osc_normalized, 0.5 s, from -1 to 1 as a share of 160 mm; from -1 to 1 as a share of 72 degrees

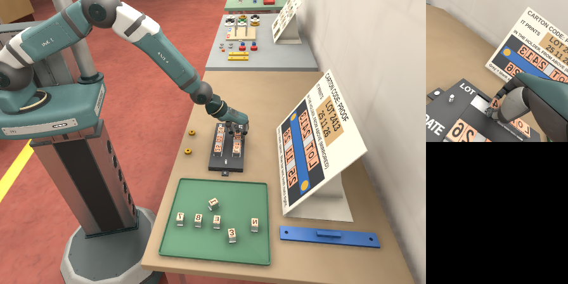R 104 667 44, -14 6 -99, 29 96 2, 10, tips 15 30 125, 15 66 126, 6 44 70. Base. Camera 885 461 671, -77 11 -63, 18 98 -5

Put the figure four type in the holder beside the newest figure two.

[-0.005, 0.002, 0.028, 0.000, 0.000, 0.000, 1.00, 0.000, 0.000, 0.000, 0.000, 0.000, 0.000, 0.000, 0.000, 0.000, 0.000, 0.000, 0.000]
